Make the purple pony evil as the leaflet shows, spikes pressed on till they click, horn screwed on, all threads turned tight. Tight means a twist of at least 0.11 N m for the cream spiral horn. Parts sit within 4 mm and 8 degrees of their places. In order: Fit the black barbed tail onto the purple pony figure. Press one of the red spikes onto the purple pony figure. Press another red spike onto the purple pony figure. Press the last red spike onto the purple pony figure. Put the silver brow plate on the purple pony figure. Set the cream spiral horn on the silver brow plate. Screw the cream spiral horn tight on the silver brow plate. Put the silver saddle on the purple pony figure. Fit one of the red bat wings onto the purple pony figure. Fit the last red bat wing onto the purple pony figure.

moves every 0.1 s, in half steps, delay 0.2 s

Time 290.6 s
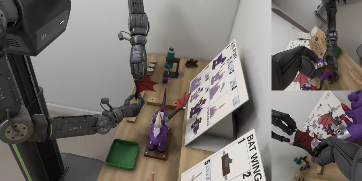C538 R506653440523500597597500477009t512528604i520549606m505550605r491536547l482535542e415623370 L507627443516598490516508598027t513482604i518443605m503441605r489441602l477439592e493553534

Rt500515495i499492497m500491496 L498514499
L498534499t500501500
L499554496502498499500
L499568496
L497572495m500500499
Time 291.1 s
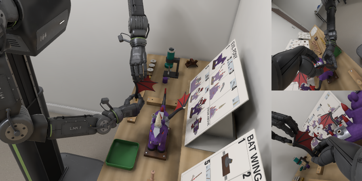C538 R506653440523500597597500477009t512528604i520549605m505550605r491536547l482535542e415623370 L507631443516598490515508599025t513480605i518442605m503442606r489441602l477439592e493554534

L497564495
L497550495
L497532497
hold
L496506499
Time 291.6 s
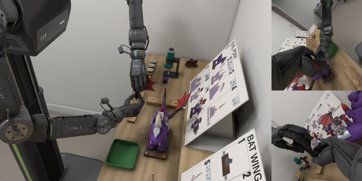C538 R506653439523500597597500477009t512528604i520549605m505550605r491536547l482535542e415623370 L507643442516598491515507599025t513480604i518442605m503442605r489441602l477439592e495561530

hold
L498500499t500495500i500504500m500504500r500505500l500505500
Rt502516494i499494498
Lm500504500r500505500l500505500
Lt500496500i500504500m500504500r500505500l500505500
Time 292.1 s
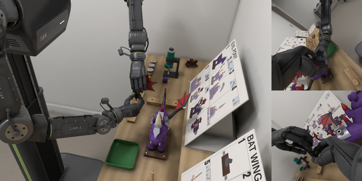C538 R506653439523500597597500477009t512528604i520549605m505550605r491536547l482535542e415623370 L507645442516598491515507599024t513479604i518443605m503442605r489441602l477440592e495562530

Lt500496500i500504500m500504500r500505500l500505500
Li500504500m500504500r500505500l500505500
Lt500496500i500504500m500505500r500506500l500505500
Lt500496500i500504500m500504500r500506500l500506500
Lt500496500i500499500m500505500r500506500l500506500
